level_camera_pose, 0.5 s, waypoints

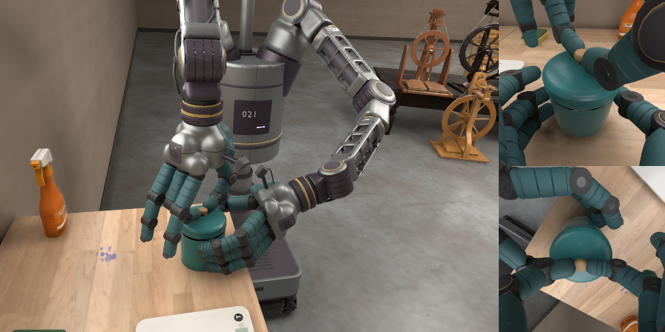R -77 496 706, 0 100 0, -63 0 -78, 14, tips 0 -24 208, 37 124 232, 0 18 210, -37 124 232. L -65 559 708, -89 35 -28, -30 0 95, 98, tips 0 64 232, 37 -80 234, 0 -62 234, -37 -63 235. Camera 622, 3 46 89, 100 -7 0
R481624426500600500437500422014t500500500i500500500m500500500r500500500 L484640427411535472470500595098t500500500i500500500m500500500r500500500

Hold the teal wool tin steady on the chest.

R481629426501600500437501423000t500509495m500484492 L484640427411535472470500595084t500490499i500499500m500507499r500505500
